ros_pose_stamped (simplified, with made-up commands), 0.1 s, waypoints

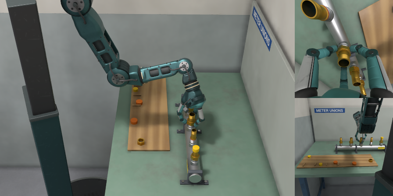R 460 -214 932, -1 0 -100, -23 97 1, 39, tips 0 -29 152, 23 13 153, -24 14 152. Base. Camera -158 -1288 1960, 29 75 -60, 93 -36 0
pose: {position: {x: 0.4598, y: -0.2137, z: 0.9320}, orientation: {x: 0.115, y: -0.993, z: -0.002, w: 0.003}}
gripper: {position: 0.0385}
thumb: {thumb_x: 0.0000, thumb_y: -0.0287, thumb_z: 0.1519}
index: {index_x: 0.0231, index_y: 0.0133, index_z: 0.1528}
middle: {middle_x: -0.0237, middle_y: 0.0137, middle_z: 0.1519}
base: {forward: 0.0000, left: 0.0000, turn_left: 0.000}

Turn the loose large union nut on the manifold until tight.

pose: {position: {x: 0.4598, y: -0.2140, z: 0.9320}, orientation: {x: 0.388, y: -0.922, z: 0.001, w: 0.000}}
gripper: {position: 0.0371}
thumb: {thumb_x: 0.0000, thumb_y: -0.0310, thumb_z: 0.1530}
index: {index_x: 0.0221, index_y: 0.0123, index_z: 0.1528}
middle: {middle_x: -0.0217, middle_y: 0.0127, middle_z: 0.1529}
base: {forward: 0.0008, left: 0.0000, turn_left: -0.001}
